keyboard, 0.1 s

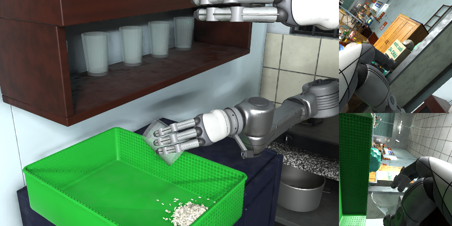R -7 366 716, -94 33 12, -25 -38 -89, 56, tips 12 13 134, 26 84 136, 7 87 135, -11 85 132. L 79 34 504, -78 14 61, 63 13 77, 104, tips 9 10 133, 25 -112 135, 7 -113 135, -11 -113 131. Camera 539, 0 38 93, 100 0 0

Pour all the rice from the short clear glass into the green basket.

R> a2 f2 w1 k2 e1 l3 x15
